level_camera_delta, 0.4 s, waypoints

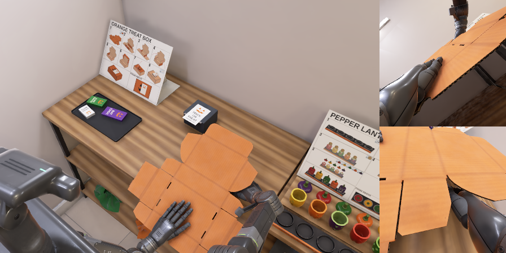R 203 1172 672, -4 99 10, -35 -11 93, 28, tips 55 104 74, 26 140 101, 5 154 102, -17 145 97, -39 121 88. L -41 1228 608, 56 55 62, -44 83 -34, 30, tips 54 -104 75, 27 -143 98, 4 -154 102, -17 -145 97, -40 -123 85. Base. Camera 1958, 0 74 68, 100 1 0

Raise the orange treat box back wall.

R495500504500500500501t500500500i501502497m500500500l499502497 L488495486475499520499t500500500i500499498m500499498r500500500l499499499 B500500500
